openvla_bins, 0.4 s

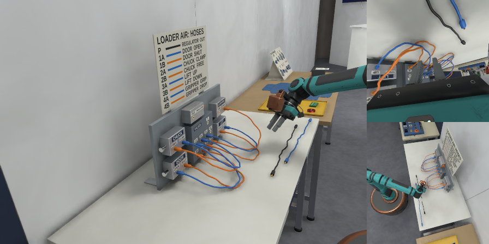R 413 27 1312, -59 81 0, 42 30 -85, 24. Camera 650, -8 -93 -36

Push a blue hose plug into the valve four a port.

163 162 101 123 78 110 56
